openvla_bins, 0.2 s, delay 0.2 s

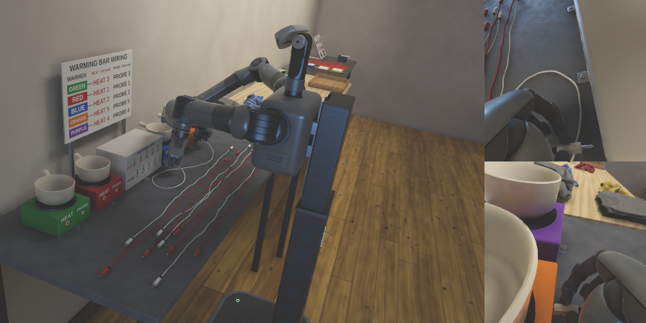R -232 -109 2100, -47 72 52, 58 -19 79, 0, tips 11 39 106, 25 56 110, 6 45 63, -14 43 57. L -319 10 1800, -31 66 68, 2 -71 70, 0, tips 15 -35 107, 25 -55 109, 6 -45 63, -14 -43 56. Base. Camera 827, 13 -90 -41

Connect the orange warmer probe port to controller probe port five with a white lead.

127 128 128 128 128 128 0 128 128 128 128 128 128 128 128 128 128 128 128 128 128 128 128 128 128 0 128 128 128 128 128 128 128 128 128 128 128 128 128 128 128
